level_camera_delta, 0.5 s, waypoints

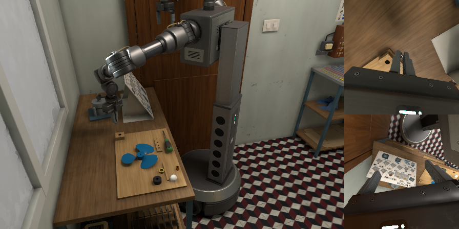R -45 308 1590, 1 100 0, 70 -1 -71, 110. L -338 757 1198, 0 100 0, 58 0 82, 8. Base. Camera 842, -1 52 86, 100 2 0

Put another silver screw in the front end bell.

R500500500500500500500 L375421633500507500492 B500500500
